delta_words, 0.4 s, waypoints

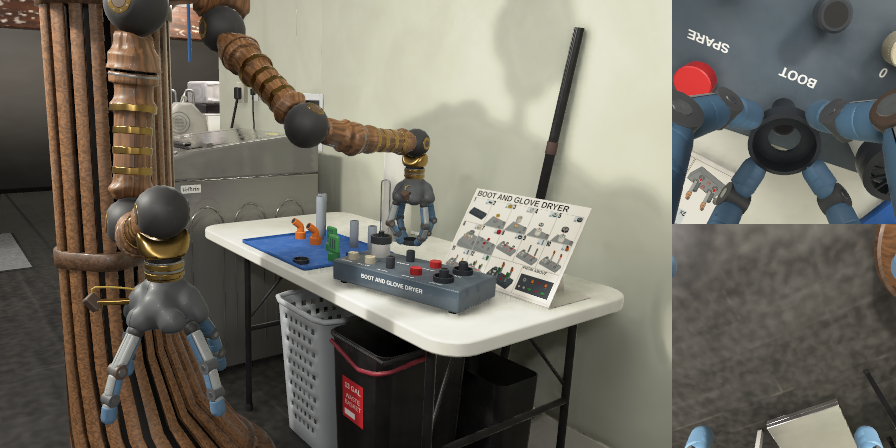R -259 455 901, 0 100 0, 58 0 82, 195, tips 0 -110 179, 109 0 179, 0 109 179, -109 0 179. L 232 404 1764, 0 100 0, -90 0 -43, 52, tips 0 36 178, 35 1 178, 0 -35 178, -36 0 178. Base. Camera 547, 0 20 98, 100 -2 0

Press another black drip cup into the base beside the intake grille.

R right 0 L down 9 tipaway 0 close 15t500492497i490500496m500511495r511499496 B500500500
